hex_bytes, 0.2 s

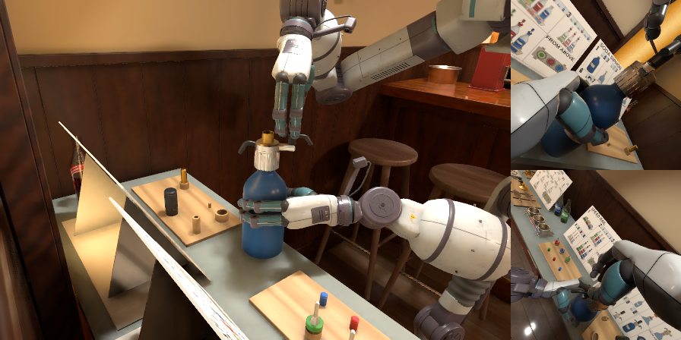R 79 187 647, 0 100 0, -33 0 -94, 22, tips 21 37 153, 33 79 154, 9 80 154. L 27 373 679, -75 17 64, 65 1 76, 84, tips 22 -8 153, 30 -111 155, 7 -112 155. Base. Camera 498, 1 40 91, 100 -3 0

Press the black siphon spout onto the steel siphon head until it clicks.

8047FD84B800800800D108008008008008008008008008008008008008008008006BF800800800800800800800800800800800800
